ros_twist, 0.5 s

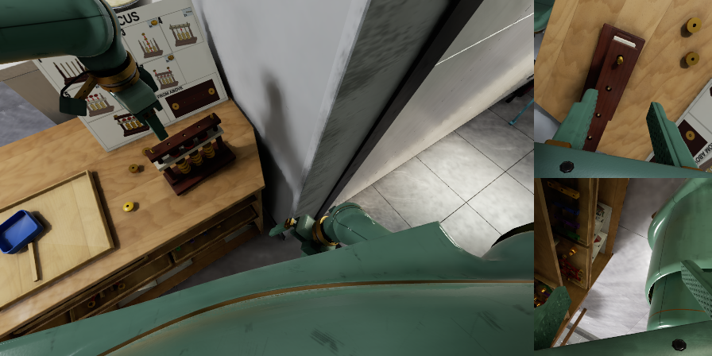R 238 -107 676, 9 56 -82, -63 -61 -48, 110. L 503 140 946, 0 0 -100, 84 54 0, 50. Camera 139 -16 1323, 44 -11 -89, -25 -97 0

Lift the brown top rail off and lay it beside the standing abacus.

right_twist: {linear: {x: 0.000, y: 0.000, z: 0.000}, angular: {x: 0.00, y: 0.00, z: 0.00}}
right_gripper: {position: 0.110}
left_twist: {linear: {x: -0.017, y: -0.018, z: -0.006}, angular: {x: 0.00, y: -0.01, z: -0.23}}
left_gripper: {position: 0.050}
